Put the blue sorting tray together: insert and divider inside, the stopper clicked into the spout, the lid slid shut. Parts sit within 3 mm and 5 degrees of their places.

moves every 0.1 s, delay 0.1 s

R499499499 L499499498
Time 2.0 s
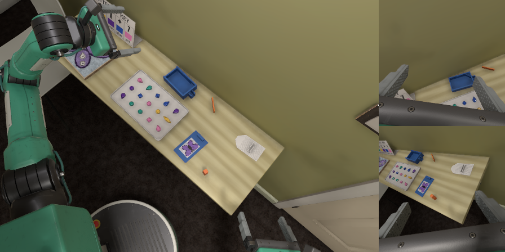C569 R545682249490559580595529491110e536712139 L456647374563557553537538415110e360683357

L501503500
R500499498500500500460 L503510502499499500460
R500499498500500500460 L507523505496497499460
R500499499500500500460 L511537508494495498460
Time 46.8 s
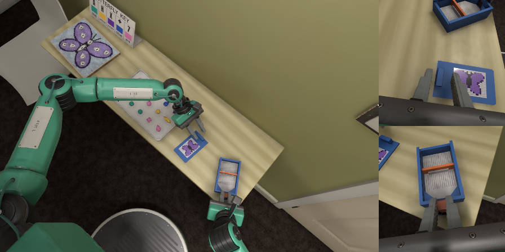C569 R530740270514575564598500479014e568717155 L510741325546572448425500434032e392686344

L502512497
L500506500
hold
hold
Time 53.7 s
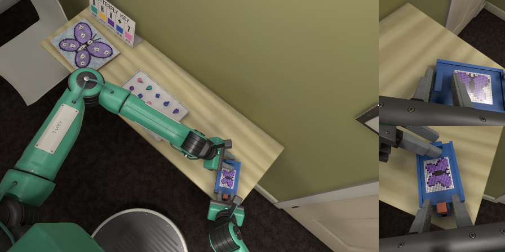C569 R531741270513576564598500479034e568717155 L539739298568572486479500402031e420673341

R499487499 L498485500
R499476500 L492474499
R499467500e509486512 L483465498e485478505
R499462500 L472463497e477476507
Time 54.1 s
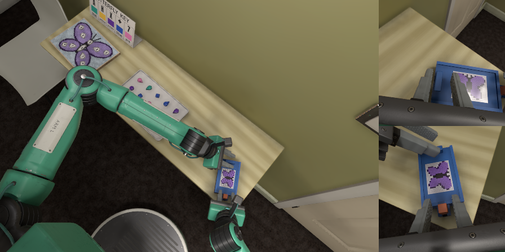C569 R531734270513576564598500479034e570713158 L537731298568572486479500402031e416667343

R499462499 L465468496
R498467500 L466475496
R499473500 L473481497
R500482500 L482487498
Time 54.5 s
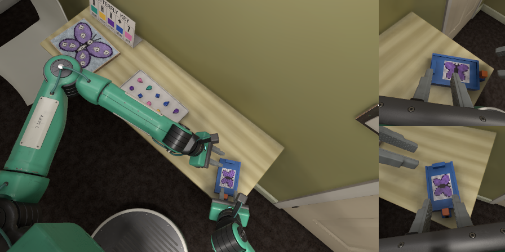C569 R530721270513576564598500479034e573709162 L525720297568572486479501402031e406662345

R500489499 L489492498
R499495499 L495496498
L498498499
hold
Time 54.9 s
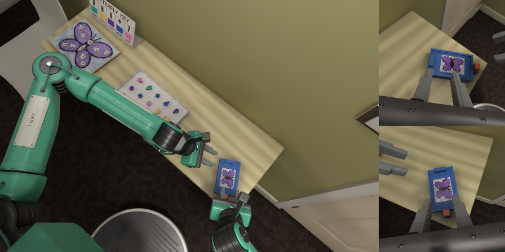C569 R531716270513576564598500479034e574707164 L520716296568572486479501402031e401660346

hold
hold
hold
hold
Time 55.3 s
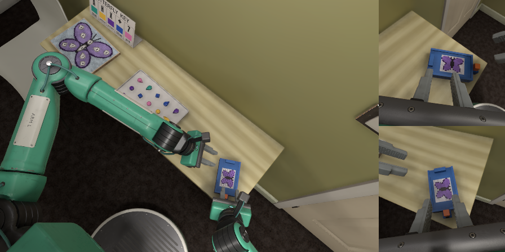C569 R531716270513576564598500479034e574707164 L520716296568572486479500402031e401660346

hold
hold
hold
hold
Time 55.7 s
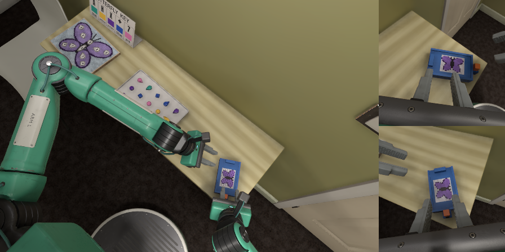C569 R531716270513576564598500479034e574707164 L520716296568572486479500402031e401660346

done
